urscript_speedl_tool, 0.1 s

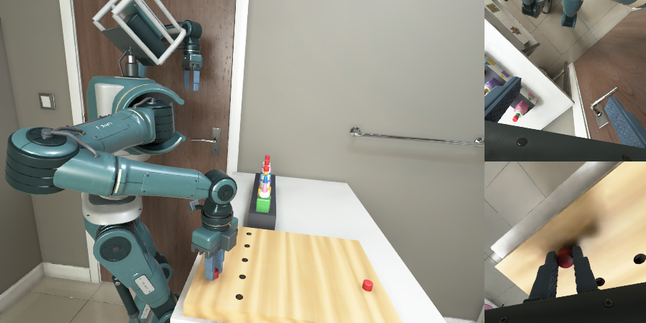R -35 429 525, -1 100 0, 52 1 85, 20. L -202 51 1130, 0 100 0, -47 0 88, 110. Base. Camera 479, 2 29 96, 100 -7 0

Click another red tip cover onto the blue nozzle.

speedl(in_tool([0.000, -0.001, -0.080, 0.00, 0.00, 0.00]), a=5) # right
rq_move(235) # right
speedl(in_tool([0.000, 0.000, 0.000, 0.00, 0.00, 0.00]), a=5) # left
rq_move(0) # left
set_base([0.000, 0.000, 0.00])
